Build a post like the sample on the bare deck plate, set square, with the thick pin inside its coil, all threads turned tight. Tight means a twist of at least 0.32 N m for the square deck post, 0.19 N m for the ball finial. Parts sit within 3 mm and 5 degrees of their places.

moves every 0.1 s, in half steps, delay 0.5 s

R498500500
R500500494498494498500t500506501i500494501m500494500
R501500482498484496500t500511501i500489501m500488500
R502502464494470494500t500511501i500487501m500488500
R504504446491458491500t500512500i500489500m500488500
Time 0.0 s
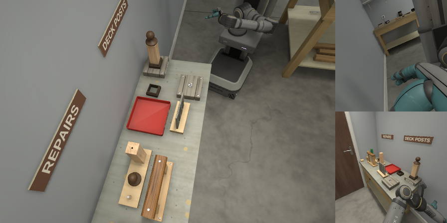C563 R552723541422540549557513581081t513490603i518589604m503590605e644732516

R507506425491446487500t500505500i500498500m500499500
R512508411491436485500t501519499i500489499m500494499
R514512403491432483500t500503500i500497500m500496500
R514512403493432482500t500511499i500493500m500494500
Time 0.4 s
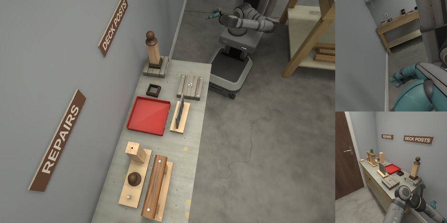C563 R552723538419542542551514585067t513499605i518578606m503579605e647731518

R510514413495436482500t500495500i500502500m500498500
R509512427497444484500
R506510443499456488500t500494500
R503508460499468492500
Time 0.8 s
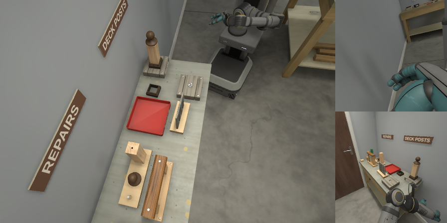C563 R554725525414549513524515596047t513512605i518569605m503573605e653728523

R500506476500480496500
R499502488
hold
hold
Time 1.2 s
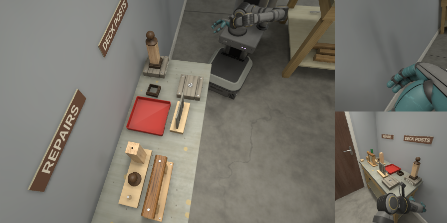C563 R556728509421558480489518598048t513510605i518570605m503570605e660723532

hold
hold
hold
R496500502
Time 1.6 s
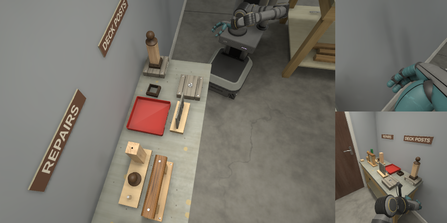C563 R557728504425559471478518596050t513508604i518570605m503570605e661720535

R494500502
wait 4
R498490500e498484502
R498476500e498470502
R498458500e498454502
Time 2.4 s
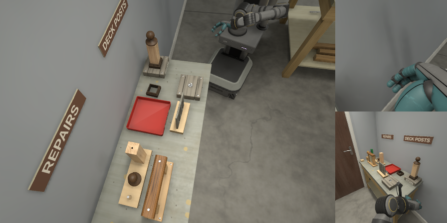C563 R556728505425559471478518596050t513508604i518570605m503570605e661720535

R498444500e498448500
R498438500e498444500
R498438500e498444498
R498442500e498446500
R498450500e500450500
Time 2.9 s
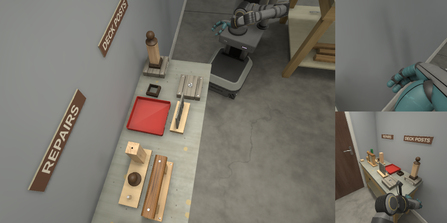C563 R556726505425559471478518596050t513508604i518570605m503570605e661718535

R498452500e500450500
R498452500e500450500
R498450500e500450500
R498456500e500452500
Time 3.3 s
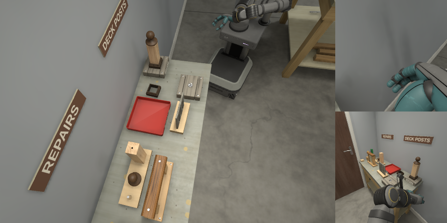C563 R556714504425559471478518596050t513508604i518570605m503570605e661706535

R498468500e502460500
hold
hold
hold
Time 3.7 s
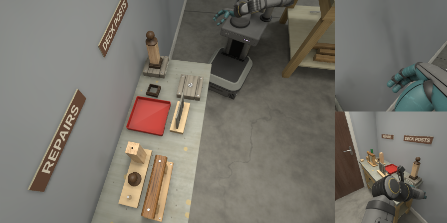C563 R556705504425559471478518596050t513508604i518570605m503570605e661697535

hold
hold
hold
B501501499
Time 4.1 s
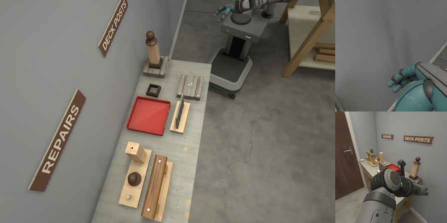C563 R556701504425559471478518596050t513508604i518570605m503570605e661692535

B502504498
B504507496
B506510494
B508514492
B510517490
B513520488
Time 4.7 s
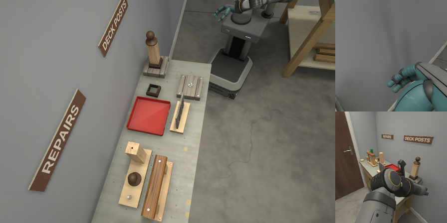C563 R556701504425559472478518596050t513508604i518570605m503570605e661692534

B515523486
B516527484
B518529483
B520532481
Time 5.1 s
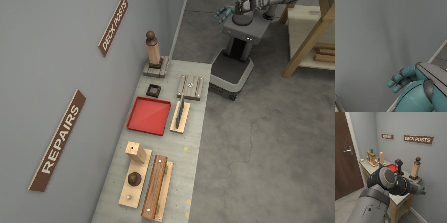C563 R557701501424559473480518596050t513508604i518570605m503570605e662692530

B522535479
B523538477
B525540476
B527543474
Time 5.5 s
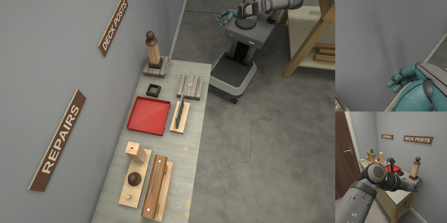C563 R559701493423559476484518597050t513508604i518570605m503570605e665692519

B529546473
B530548471
B531550470
B533552468
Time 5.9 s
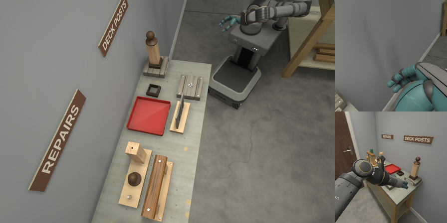C563 R561701482422559481490518598050t513508604i518570605m503570605e669692502

B535555467
B536556466
B537558465
B538559464
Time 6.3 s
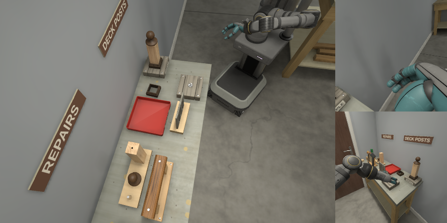C563 R563701465420559488499518598050t513508604i518570605m503570605e672692473

B539561463
B540563462
B541564462
B541565461
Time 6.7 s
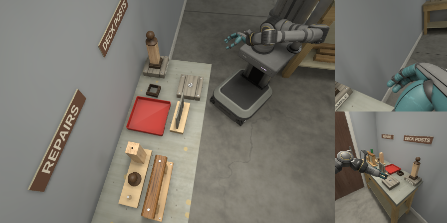C563 R563701449420559495507518598050t513508604i518570605m503570605e673692451

B542565460
B543566460
B544567460
R496502502500500498500 B544568459
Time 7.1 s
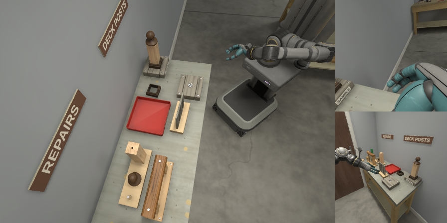C563 R562701427420559504519518597050t513508604i518570605m503570605e670692412

R498500502 B544568458
B543568459
B543568459
B544568459
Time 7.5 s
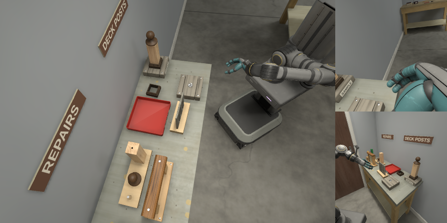C563 R558701408421559512528518594050t513508604i518570605m503570605e665692387

B544568459
B544567459
B543566460
B542566460
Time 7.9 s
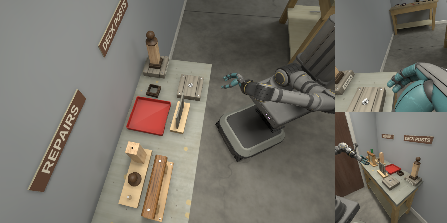C563 R551701387423560522539518590050t513508604i518570605m503570605e655692353

B541565461
B541564461
B541563462
B540562463
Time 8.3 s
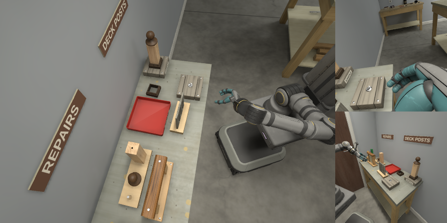C563 R541701364427560532551518584050t513508604i518570605m503570605e637692314

B538560464
R498500502 B537558465
B536556466
B535555467
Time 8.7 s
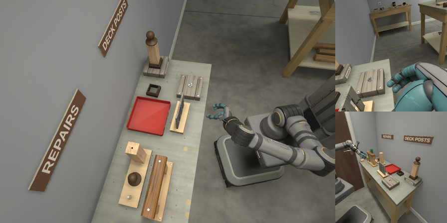C563 R532701349430560539559518579050t513508604i518570605m503570605e625692292

B533553468
B532551469
B531548471
B529546472
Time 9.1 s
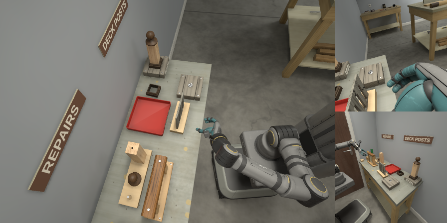C563 R518701331435560546568518572050t513508604i518570605m503570605e602692261

B527543474
B525541475
B524539477
B522536479
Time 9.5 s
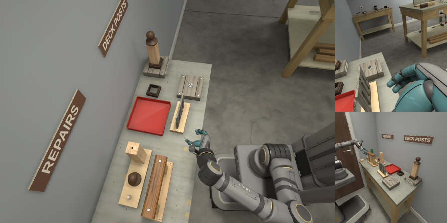C563 R508701320439560551573518566050t513508604i518570605m503570605e588692246

B521533480
B519530482
B517527484
B514524486
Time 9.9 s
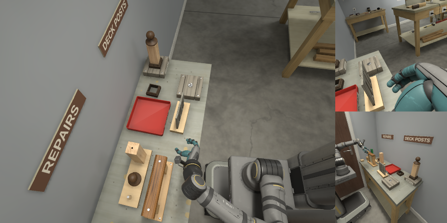C563 R498701311443560556578518560050t513508604i518570605m503570605e572692231

B512520487
B511517489
B509514492
B507512494
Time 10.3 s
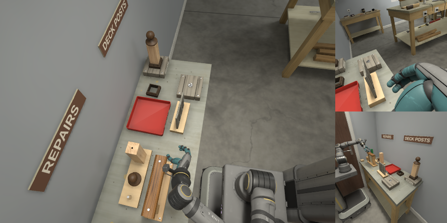C563 R489701304446560559581518556050t513508604i518570605m503570605e556692218

B504508495
B503505497
hold
hold
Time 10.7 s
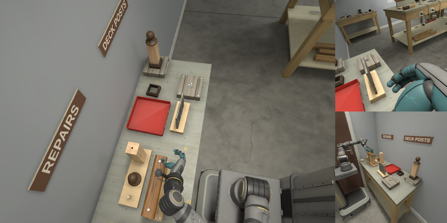C563 R485701301448560561583518553050t513508604i518570605m503570605e550692213

hold
R488502495498490498500
R473506488496478496500
R457510481492462495500
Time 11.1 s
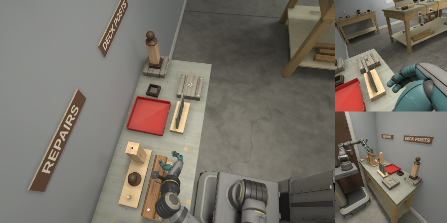C563 R483701299449560561583518552050t513508604i518570605m503570605e546692210

R444512476489450493500
R432516468487438491500
R423520465489428487500
R419522463491424485500
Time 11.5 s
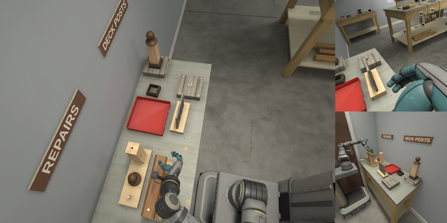C563 R482702298447561560582518555050t513508604i518570605m503570605e546692210

R417524463493420484500
R419526463493420484500
R422528465495418482500
R426530467499418482500
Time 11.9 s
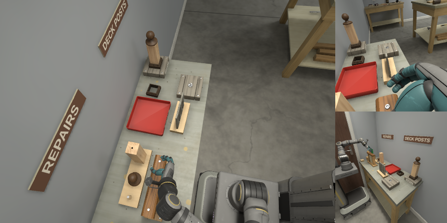C563 R469705292434568533558518579050t513508604i518570605m503570605e552683214

R428530469503418484500
R432532470505418484500
R434530472507418485500
R440526474507422487500
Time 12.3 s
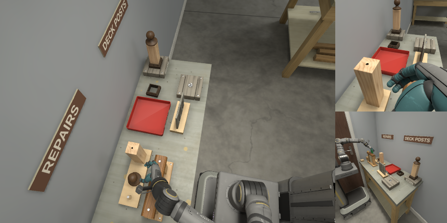C563 R457709285433575502522518596050t513508604i518570605m503570605e554674221

R446524478507426491500
R453524479509430491500
R457526481510432493500
R459530481512432493500
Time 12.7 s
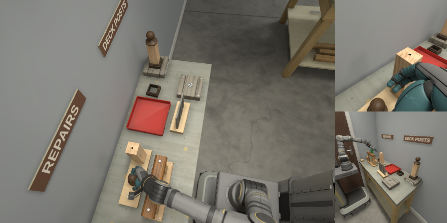C563 R444716277452583471470516594050t513508604i518570605m503570605e550662242

R461532483512430495500
R461534483514426497500
R463536482514424499500
R467540484514420501500
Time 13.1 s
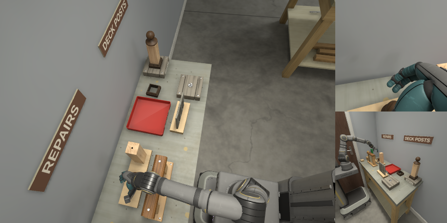C563 R435721272473587459434514574050t513508604i518570605m503570605e541662253

R469540486514420503500
R475540488514418505500
R479540489515420507500
R485542491515420509500
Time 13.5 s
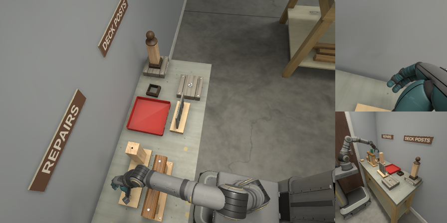C563 R430726269491591459411511544050t513508604i518570605m503570605e534665257

R490542495515420509500
R494542496513418511500
R498542500511420513500
R504542504509422513500
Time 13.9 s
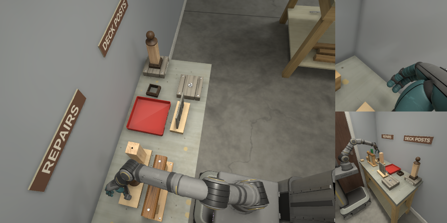C563 R425734266510595469401507492050t513508604i518570605m503570605e521675266

R508540505507428514500
R509534507505436512500
R509528507503448512500
R509520507501460508500
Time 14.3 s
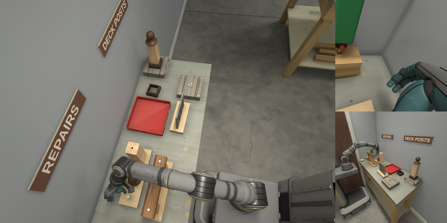C563 R423742266515597484416504446050t513508604i518570605m503570605e512686272

R508514505500472506500
R506508504500484504500
hold
hold
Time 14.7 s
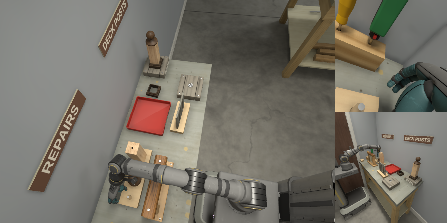C563 R425748267512599493444501417050t513508604i518570605m503570605e507697276

hold
hold
hold
R500498500
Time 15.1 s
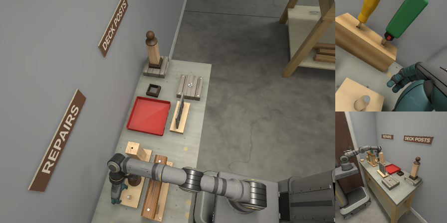C563 R426750268510599495455500411050t513508604i518570605m503570605e506701278

R500498498
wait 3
R504518500t500504500i500497500m500497500
R510540497t500506500i500495500m500495500
R514556495i500495500e501486486
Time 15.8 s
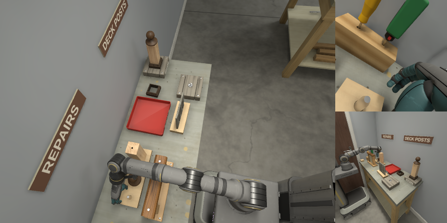C563 R426750267510599495455500411050t513508604i518570605m503570605e506701277

R516558495t500505500i500495500m500495500e501488486
R516546495t500504500i500495500m500495500
R516530495t500504500i500495500
R512514495t500504500i500495500m500496500
Rt500504500i500495500m500496500
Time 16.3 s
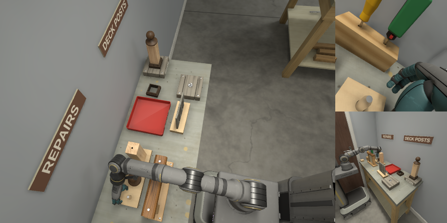C563 R426754267510599495455500411043t513512604i518567605m504567605e506699277

Rt500504500i500495500m500496500
Rt500504500i500495500m500496500
Rt500504500i500495500m500496500
Rt499504500i500495500m500496500
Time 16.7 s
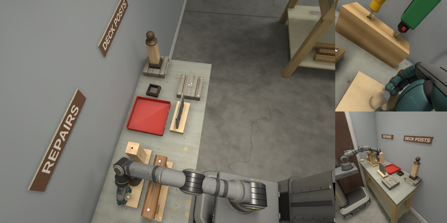C563 R429762266510599495455500411033t513516604i518562605m504562605e507697275

Rt499504500i500494500m500496500
Rt500504500i500499500m500496500
Rt501500500m500496500
Rm500495500
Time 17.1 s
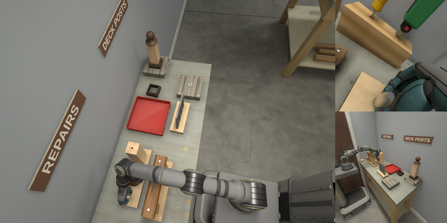C563 R429762265510599495455500411022t513521604i518555605m504557605e507696275

Rt500499500m500495500
Rt500504499i500496499m500500499
Rt500509498i500493498m500500499
Rt501514496i499491497m500498498
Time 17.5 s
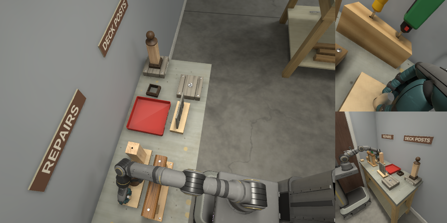C563 R429762265510599495455500411016t513524605i518553606m504552605e507696275

Rt500510497i499493498m500498499
R500496502t501509498m500497499
R500482502i500492498
R500466502500502500500
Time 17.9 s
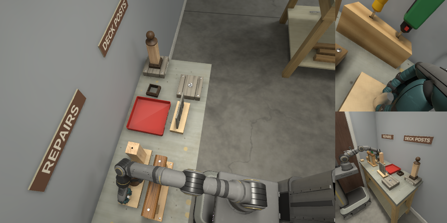C563 R429762265510599495455500411014t513524605i518552606m504550605e507696275

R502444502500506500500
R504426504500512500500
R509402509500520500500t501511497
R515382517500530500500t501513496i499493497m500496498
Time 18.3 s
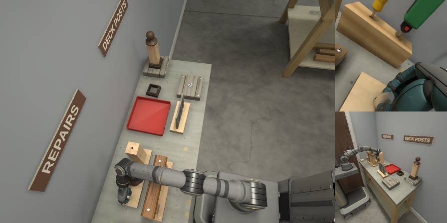C563 R429762266510599495455500411013t513525604i517552606m503550605e507696275

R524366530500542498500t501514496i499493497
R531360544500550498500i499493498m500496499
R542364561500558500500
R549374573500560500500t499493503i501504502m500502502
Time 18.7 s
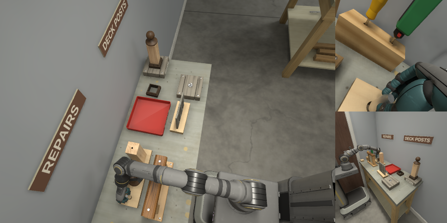C563 R430752266510599494451500413012t513525605i518550605m503550605e510689274

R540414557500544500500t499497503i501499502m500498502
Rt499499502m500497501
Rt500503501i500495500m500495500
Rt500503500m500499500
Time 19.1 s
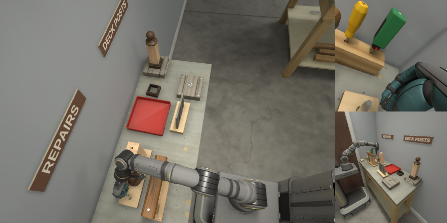C563 R434729271509599492431500428000t514536602i517544604m503546603e522674273

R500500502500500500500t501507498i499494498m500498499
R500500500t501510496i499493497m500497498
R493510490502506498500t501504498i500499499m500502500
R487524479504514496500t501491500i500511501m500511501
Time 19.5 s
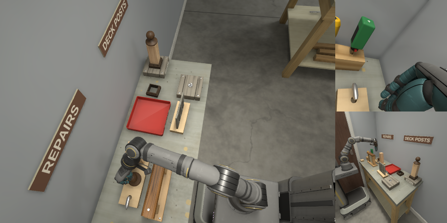C563 R440716280506599490415500447000t513533605i518544606m503544605e530667272

R476542466505522492500t501481501i501519500m500520501
R469556454505526492500t500481501i500519500
R462572444507532487500m500511500
R458584437507538485500
